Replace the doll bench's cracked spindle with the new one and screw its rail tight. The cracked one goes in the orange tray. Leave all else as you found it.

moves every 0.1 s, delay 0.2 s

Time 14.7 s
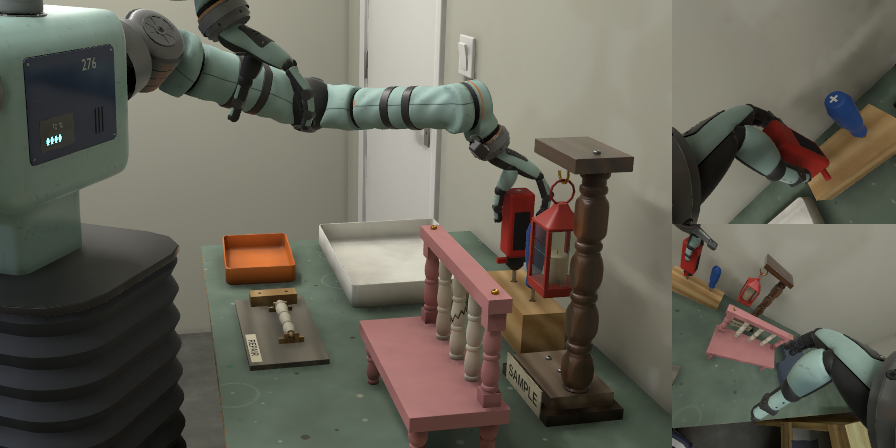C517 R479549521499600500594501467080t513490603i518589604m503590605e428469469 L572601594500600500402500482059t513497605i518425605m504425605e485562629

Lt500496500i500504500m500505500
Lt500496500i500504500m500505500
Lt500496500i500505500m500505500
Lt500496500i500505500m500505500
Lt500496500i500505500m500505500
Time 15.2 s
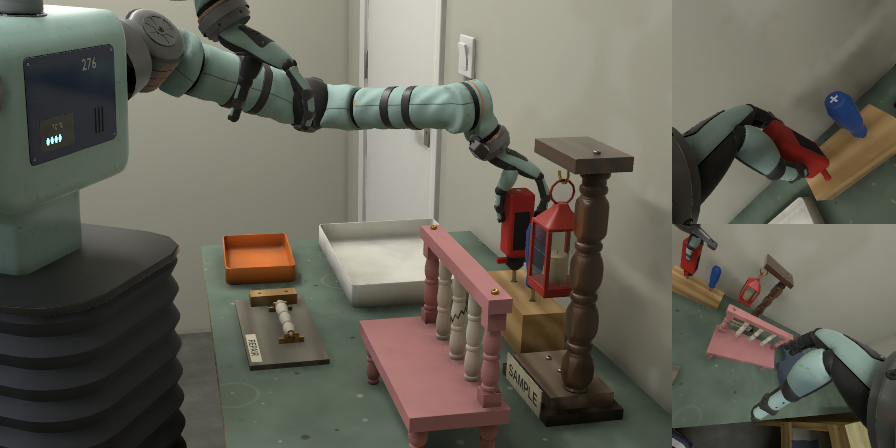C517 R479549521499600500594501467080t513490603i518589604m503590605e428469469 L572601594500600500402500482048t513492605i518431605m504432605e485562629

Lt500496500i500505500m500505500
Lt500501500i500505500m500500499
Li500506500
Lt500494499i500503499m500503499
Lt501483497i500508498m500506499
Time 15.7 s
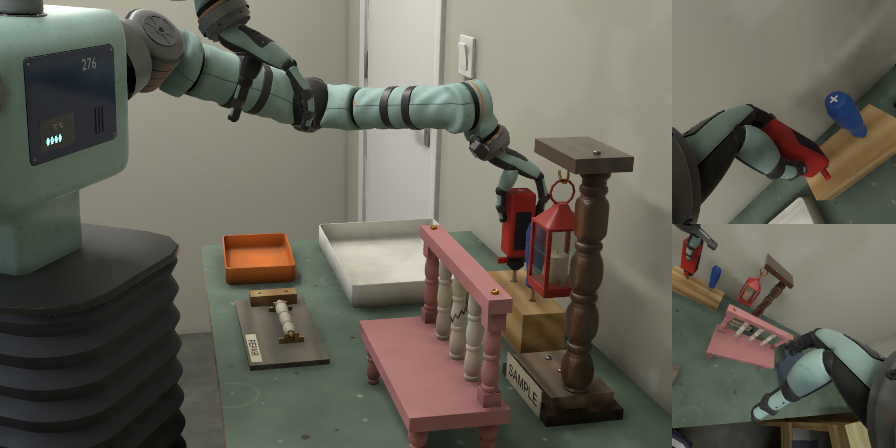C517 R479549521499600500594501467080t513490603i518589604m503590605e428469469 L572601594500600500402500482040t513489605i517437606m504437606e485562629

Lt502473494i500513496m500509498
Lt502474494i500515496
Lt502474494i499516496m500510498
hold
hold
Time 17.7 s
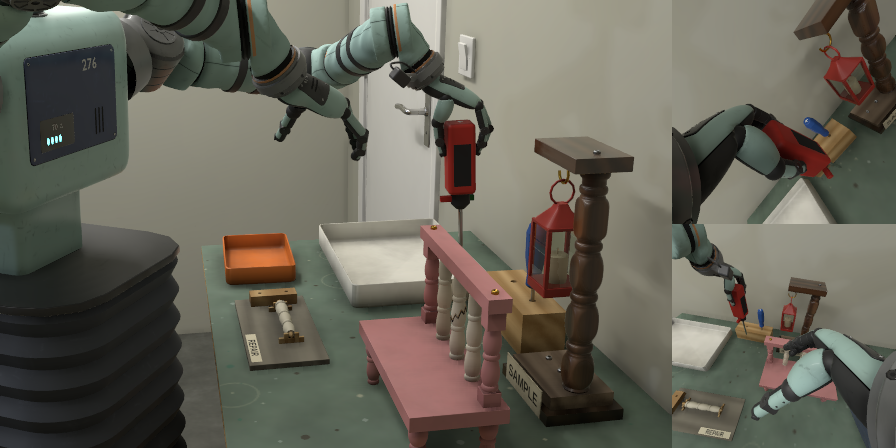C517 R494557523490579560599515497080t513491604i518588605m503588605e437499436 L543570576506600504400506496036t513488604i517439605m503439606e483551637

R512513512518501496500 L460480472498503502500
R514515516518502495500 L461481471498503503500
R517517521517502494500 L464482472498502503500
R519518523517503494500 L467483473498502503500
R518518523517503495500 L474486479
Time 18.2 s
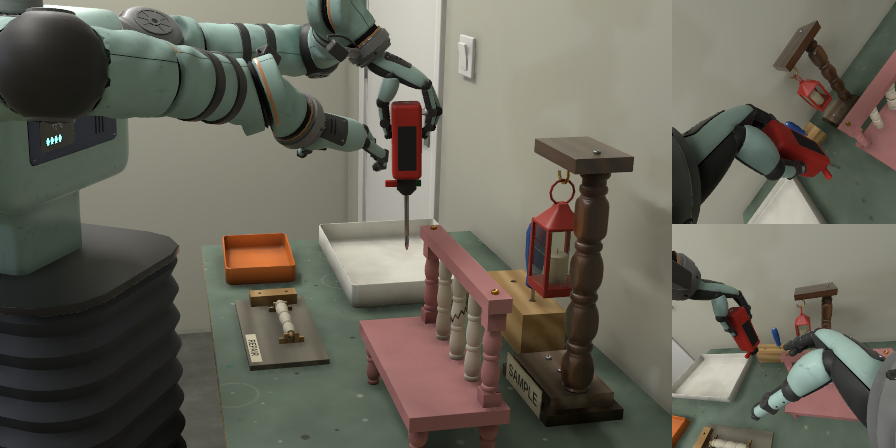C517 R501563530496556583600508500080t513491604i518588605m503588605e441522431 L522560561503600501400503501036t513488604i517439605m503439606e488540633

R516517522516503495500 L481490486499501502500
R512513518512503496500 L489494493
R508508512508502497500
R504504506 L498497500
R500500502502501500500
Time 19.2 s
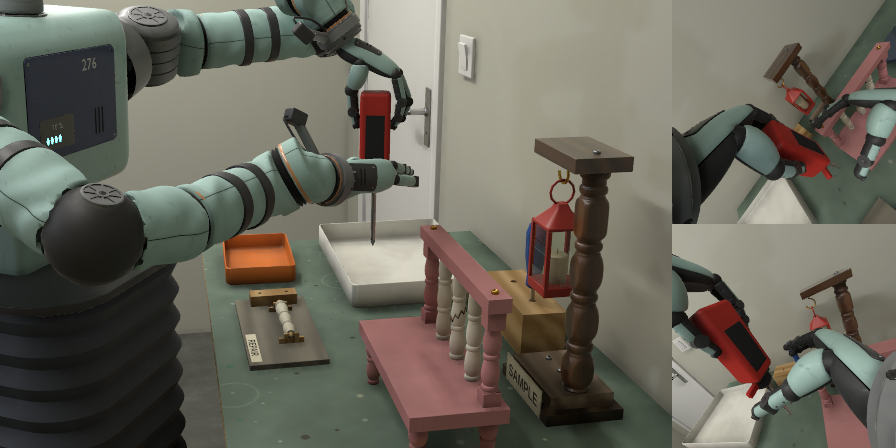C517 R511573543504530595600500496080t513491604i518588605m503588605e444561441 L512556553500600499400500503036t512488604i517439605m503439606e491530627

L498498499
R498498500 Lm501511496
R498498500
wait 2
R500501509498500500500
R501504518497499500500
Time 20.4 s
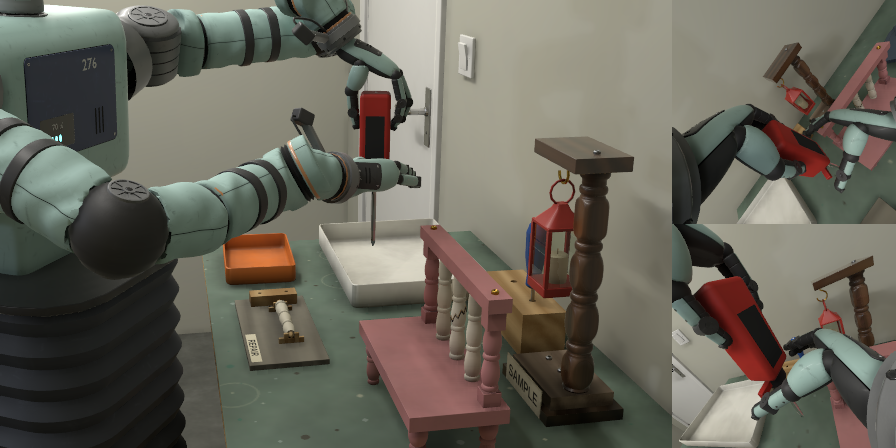C517 R513575552503533594600500497080t513491604i518588605m503588605e448562449 L512556553500600499400500503036t512488604i517439605m504439605e491530627

R508498498
R505498498
R501498499t501505502 L497498500
R494498500
R491498500t501505502
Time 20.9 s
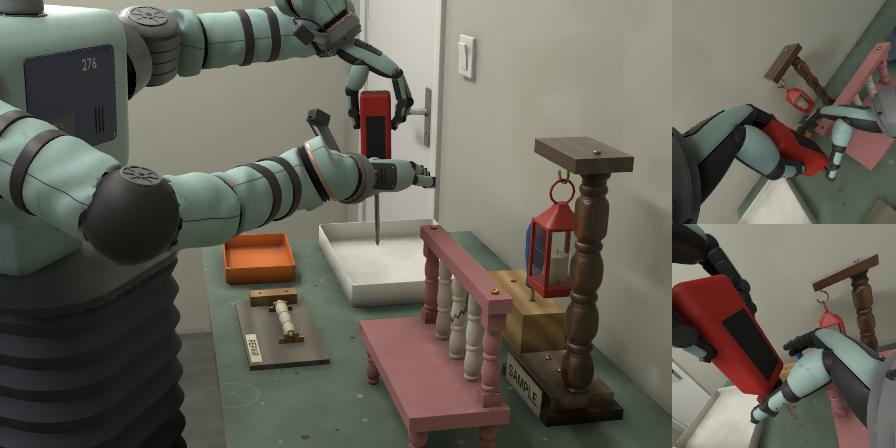C517 R518575552503533594600500497080t512488603i518588605m503588605e450559451 L513556553501600499400501503036t513488604i517439605m504439605e491530627

R493498499
Rt501503501
hold
Rt501500500
R497498498
R494494487t501499500e496493488
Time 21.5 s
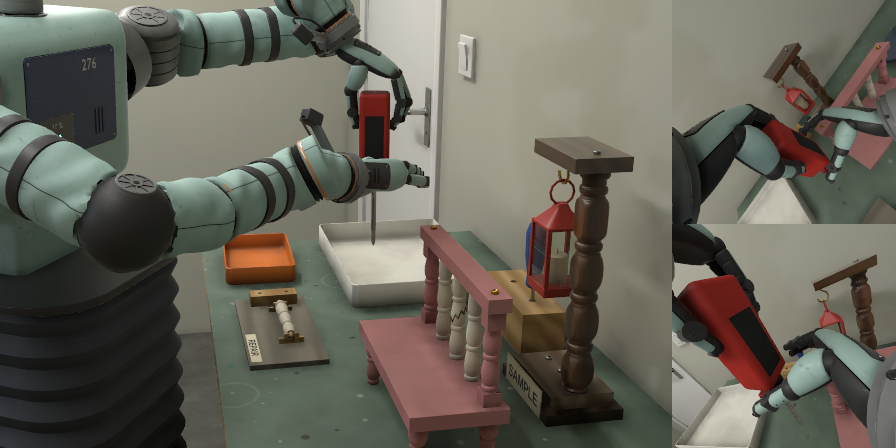C517 R516575552503533594600500497080t513494605i518588605m503588605e449561451 L512556553500600499400500503036t512488604i517439605m504439605e491530627

R490490476499501500500t500503500i500497501m500497500e493487478
R486487473495502500500t499508500i500491501m500492500
R484486477490502500500t499511500i500488500m500488500 L498495498
R484486487485502500500i500490500m500488500 L503484497500502499500t502474494m500511496e502499496
R487490495482502500500t500506499i500491499m500488500 L508472497501503498500e503493493
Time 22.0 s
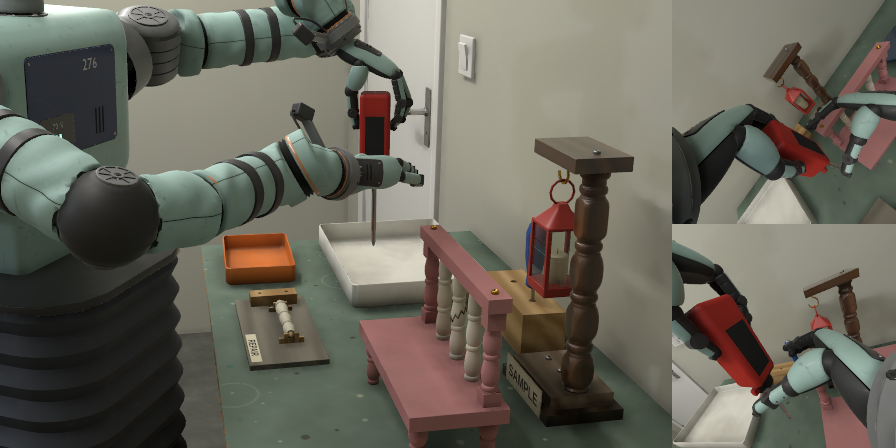C517 R513572544505536593600500495077t513495604i518584606m503585605e446557442 L512556553500600499400500503036t512488604i517439605m504439605e491530627

R493496496482502500500t500503498i500496500m500495500 L512461496501504498500e504487489
R499502492481501500500t500501499i500496500m500495500 L515453493501506497500
R506509486481499500500t500504500i500497500 L518451490501507496500
R512514482481498500500t500502500i500498500m500499500 L520452487501507496500
R516515481482497500500t500508500i500495500m500497500 L525456483501508497500e510496469
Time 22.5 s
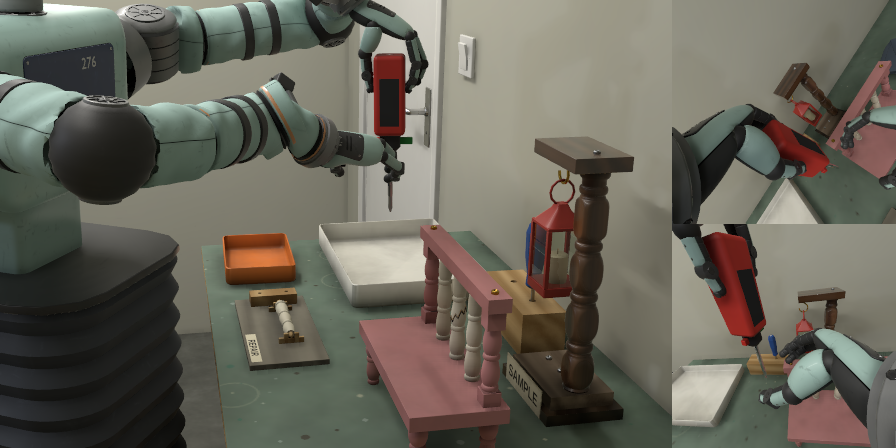C517 R508570538508564577600497492052t513506604i518571605m504571605e448539440 L518540551503600500401503510036t513488604i517439605m503439605e493525623

R518513481482496500500t500501500i500499500m500499500 L530463479501508497500
R519511481482496500500t500507500i500495500m500497500 L534473474500509497500
R520506482482495499500t500499500i500501500m500501500e507477517 L537481470500510498500
R521503484482494500500 L537491467501510499500
R521500485482494500500i500503500 L535499464501510499500
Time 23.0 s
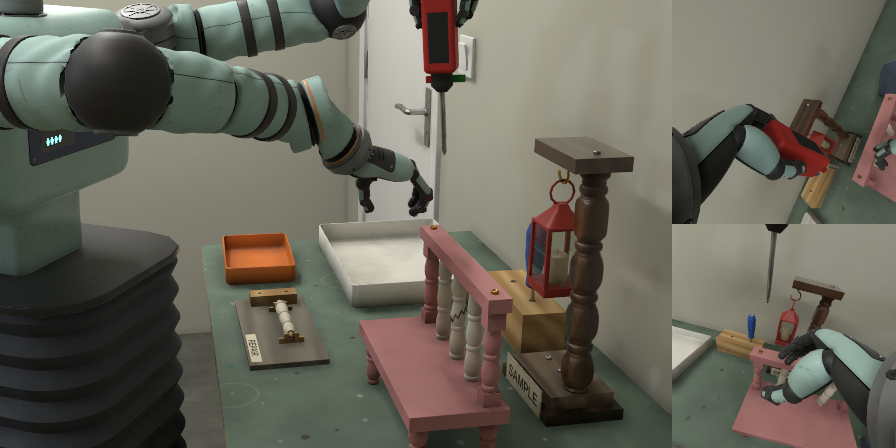C517 R518579527504586551600495499043t513511605i518567605m504568605e452526445 L534519541507600501404507525036t513488604i517439605m503439605e498522605

R521498486482494500500 L528504459500511499500
R521499486482495500500 L520508455500512499500
R520499487483495499500 L509512452500512500500
R518499488484495499500 L498515451500512500500
R514499490488496500500 L489518452500512501500
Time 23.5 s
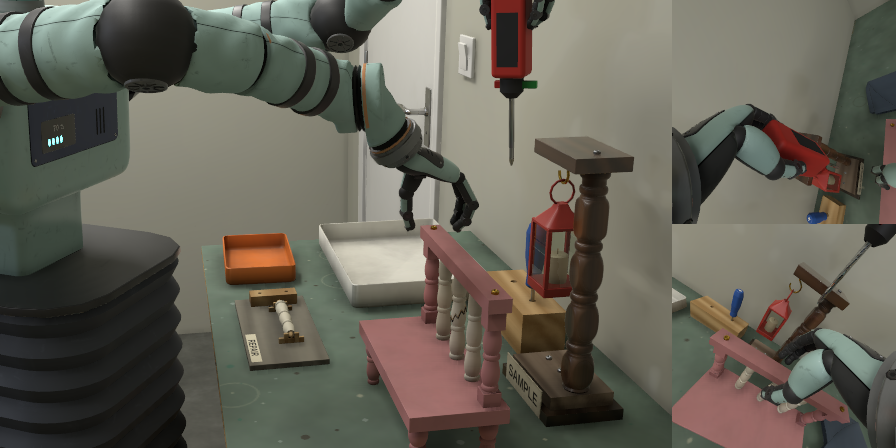C517 R531581518500598520599498512045t513510605i518569606m504569605e456518456 L553520521506600501411505545036t513488604i517439605m503439605e498523579

R509499493492497500500 L484519454500512502500
L481519454500512502500
R499498499498500499500 L481519456499511501500
R498498500 L484518464499509501500
L488517474500507501500
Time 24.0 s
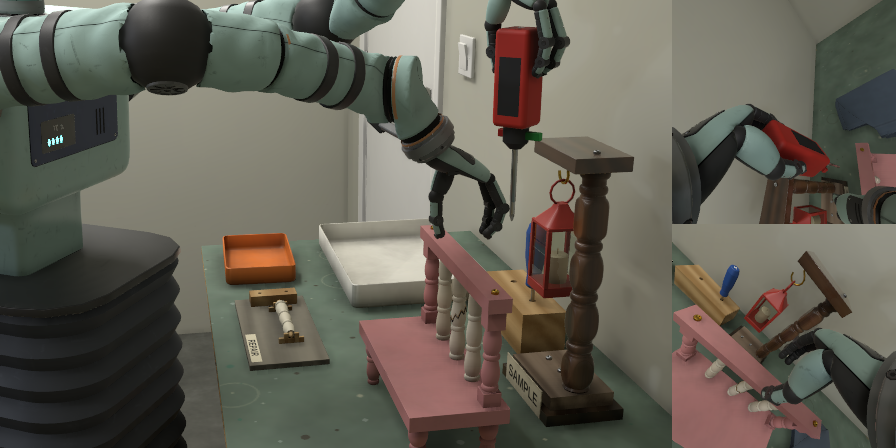C517 R538582513499600501598501519046t513510605i518569606m504569605e458520463 L549531495502600501423500564036t513488604i517439605m503439605e492523561

L492517485500504501500
L495516494
L497509500
hold
L497498502
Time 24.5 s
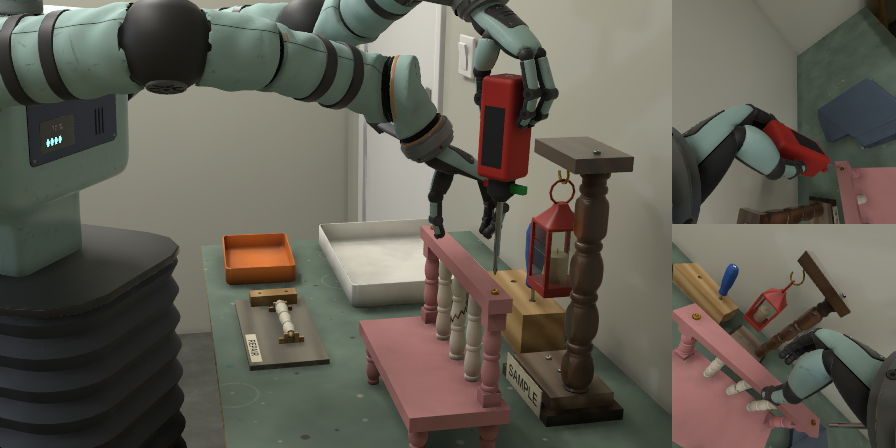C517 R538582513500600500598500519046t513510605i518569606m504569605e458520463 L544541482500600501431499572036t513488604i517439605m503439605e489525553

hold
hold
hold
hold
hold
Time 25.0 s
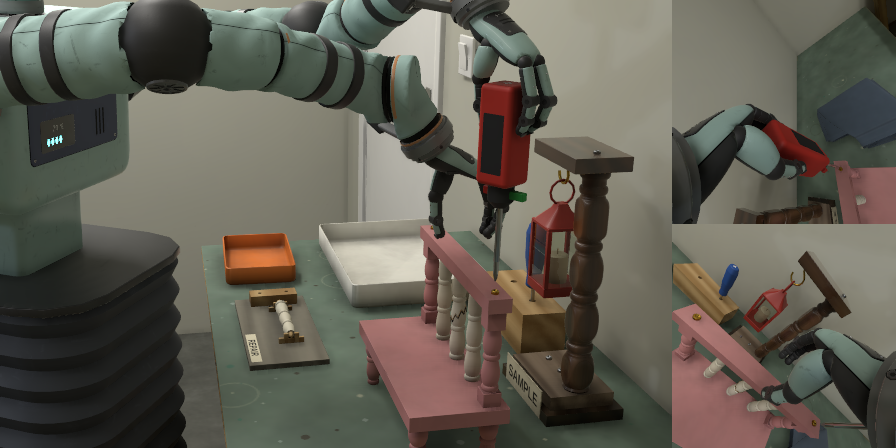C517 R538582513500600500598500519046t513510605i518569606m504569605e458520463 L544542482500600501431499572036t513488604i517439605m503439605e489527554

L497497503
hold
hold
hold
R498510501 L498499501
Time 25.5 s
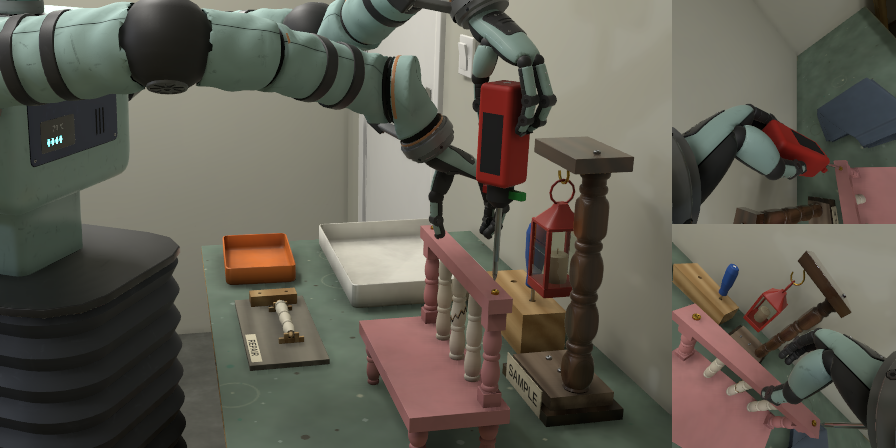C517 R538582513500600500598500519046t513510605i518569606m504569605e458520463 L544542482500600501431499572036t513488604i517439605m503439605e489527554

R498521501 L498500501500500499500
R499522500
R499518500
R498510501
hold
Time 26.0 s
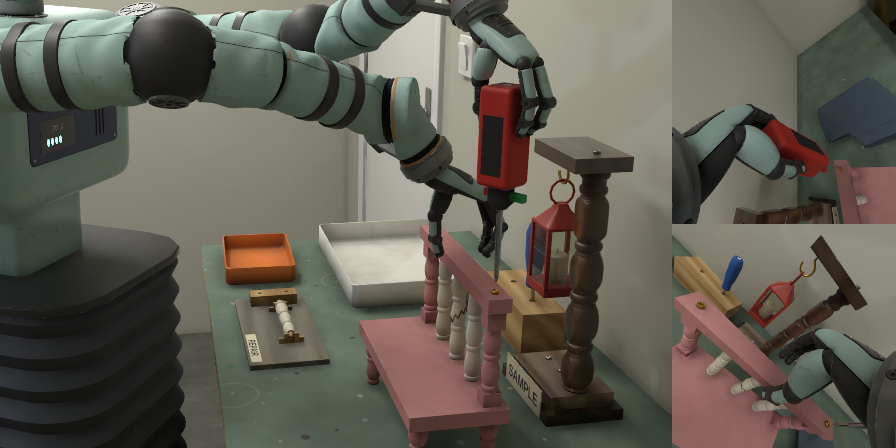C517 R538589513500600500598500519046t513510605i518569606m504569605e459524464 L544543482501600501431500572036t513488604i517439605m503439605e489528555

hold
Rt500503500i500497500m500497500 Lt500474494m501511496
Rt500505500i500495500m500495500
Rt500505500m500495500
Rt500505500i500495500m500495500
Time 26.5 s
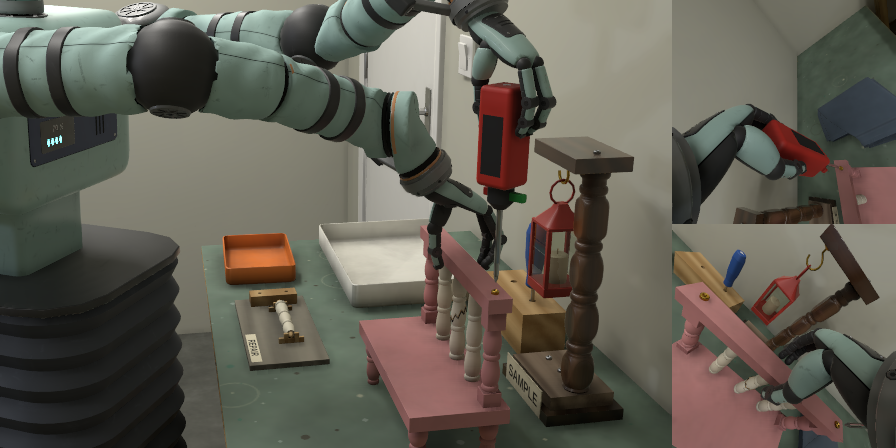C517 R538592513500600500598500519043t513511605i518567606m504567605e459526464 L544543482501600501431500572036t513488604i517439605m504439605e489528555

Rt500504500i500494500m500495500
Rt500504500i500494500m500495500
Rt500504500i500494500m500495500
Rt500504500i500494500m500495500
Rt500504500i500494500m500495500
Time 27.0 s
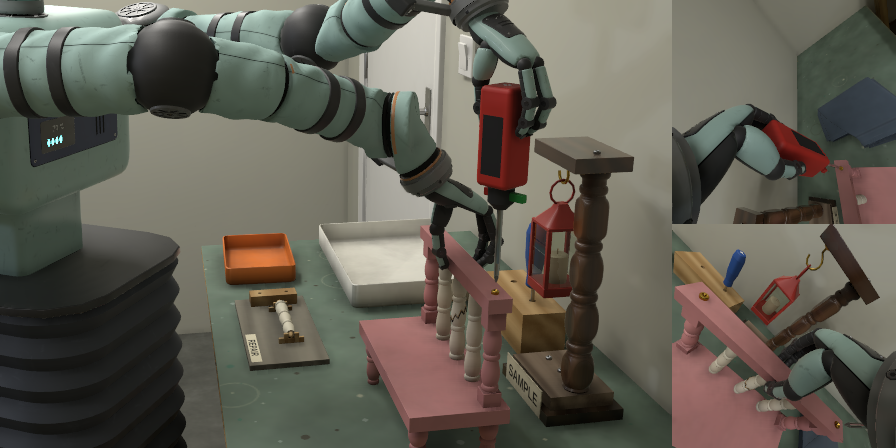C517 R538592513500600500598500519029t513518605i518559606m504560605e459526464 L544543482501600501431500572036t512488604i517439605m504439605e489528555

Rt500501500i500498500m500499500
Rt500507498i500495498m500498499
Rt501514496i500491497m500497498
Rt501517495i500489496m500495498
hold
Rt501516496i499488496m500494498
hold
Ri499488497
hold
L497499501t502474494i500514497m500512495
L497502501
L497504501
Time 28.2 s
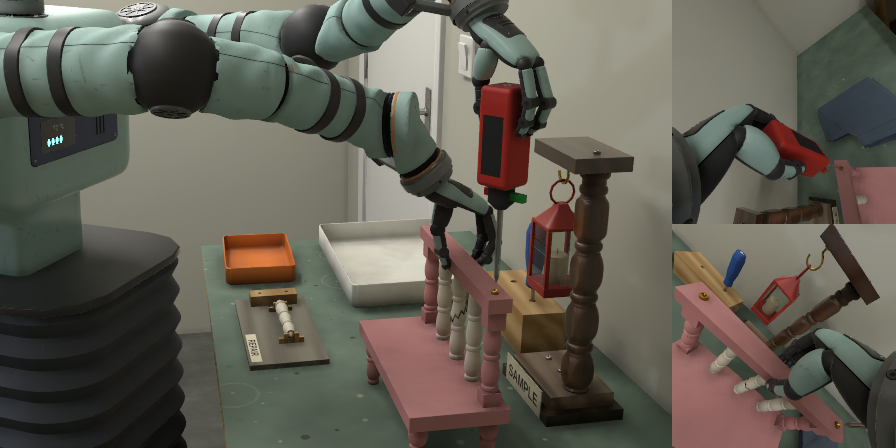C517 R538592513500600500598500519023t513521604i518556606m503557605e459526464 L544543482501600501431500572036t512488604i517439605m504439605e489528555

L497504501
L497505501
L498506501
L498507501
L499506501501500500500
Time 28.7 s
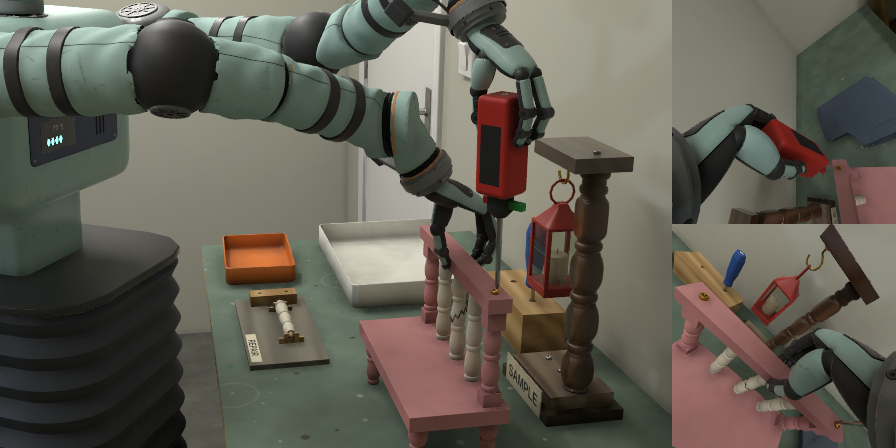C517 R538592513500600500598500519023t513521604i518556606m503557605e459526464 L544546482501600501431500572036t513488604i518439605m504439604e490530555

hold
hold
hold
hold
hold
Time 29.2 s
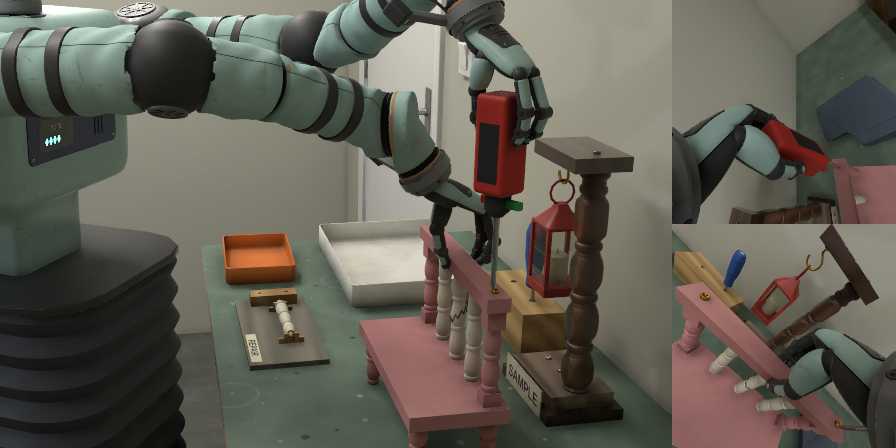C517 R538592513500600500598500519023t513521604i518556606m503557605e459526465 L543546482501600501431500572036t513488604i518440605m504439604e490530555

hold
L500506501i499515496m500508499
hold
hold
hold
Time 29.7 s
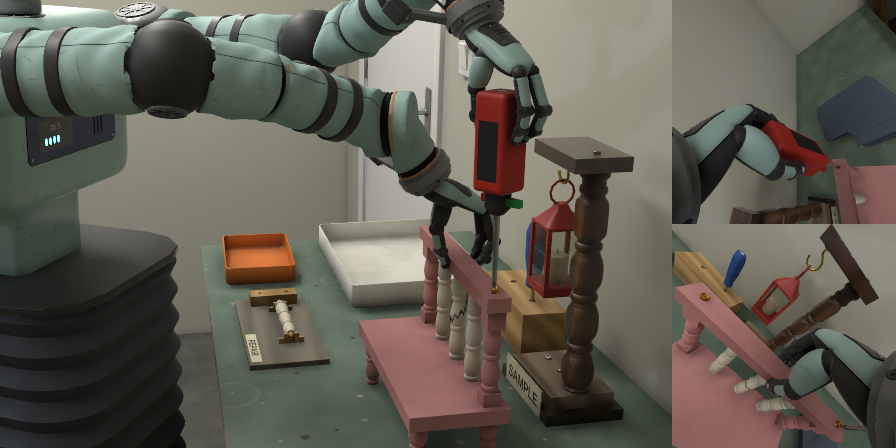C517 R538592513500600500598500519023t513521604i518556606m503557605e459526465 L543545482501600501431500572036t512488604i517440605m504439604e490530555

L500507501
hold
L501507500
hold
hold
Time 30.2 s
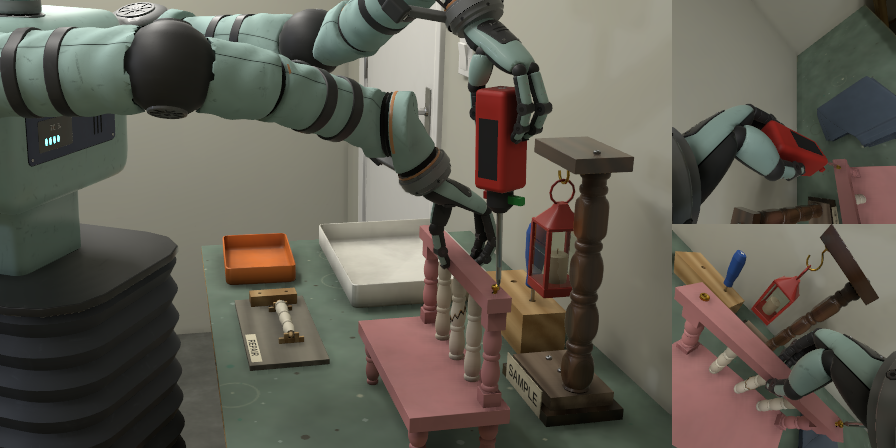C517 R538592513500600500598500519023t513521604i518556606m503557605e459526465 L543544482502600501431500572036t511488604i517440605m503439604e490529555

hold
L501508501
L501508501
hold
L500505500
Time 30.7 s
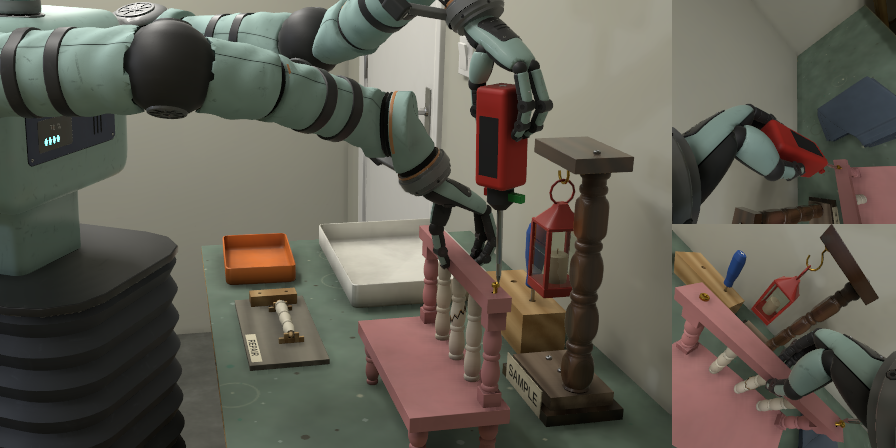C517 R538592513500600500598500519023t513521604i518556606m503557605e459526465 L543544482502600501431500572036t511488604i517440605m503439604e490529555

hold
hold
L496496501
hold
hold
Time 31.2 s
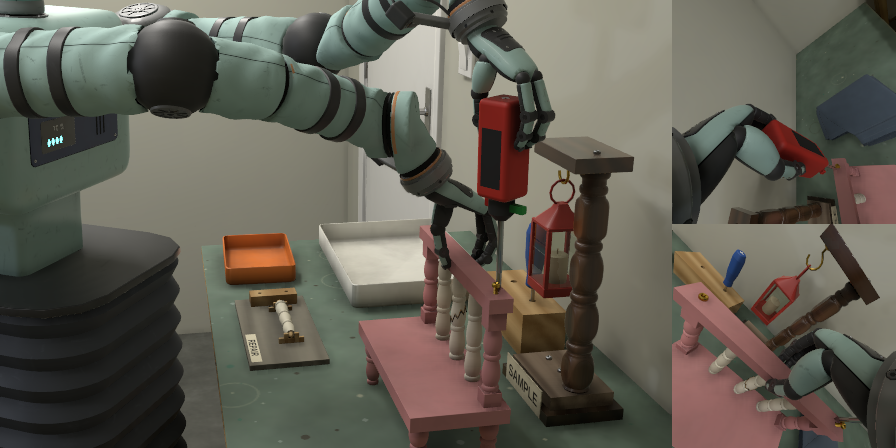C517 R538592513500600500598500519023t513521604i518556606m503557605e459526464 L544546482501600502431499572036t512488604i517440605m503439605e490530555

hold
hold
L498496501
L498490501
L497485501
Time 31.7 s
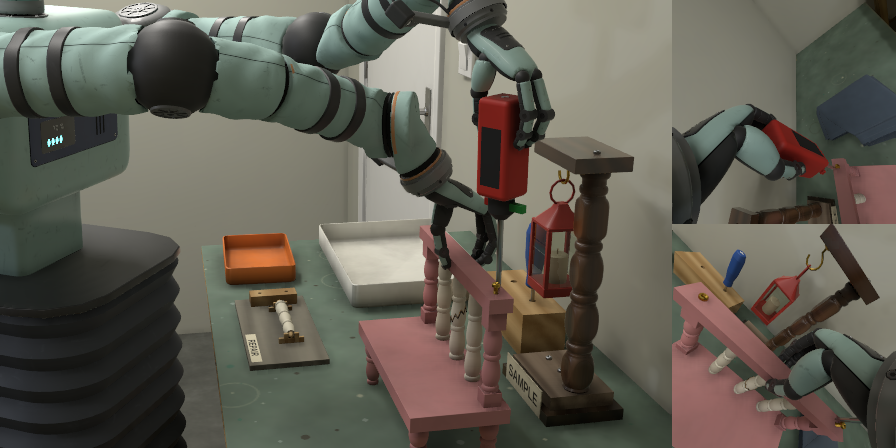C517 R538592513500600500598500519023t513521604i518556606m503557605e459526464 L544546482501600502431499572036t512488604i517440605m503439605e490530555

L497484501
L497487501
L497491501
L498496501t501474494
hold
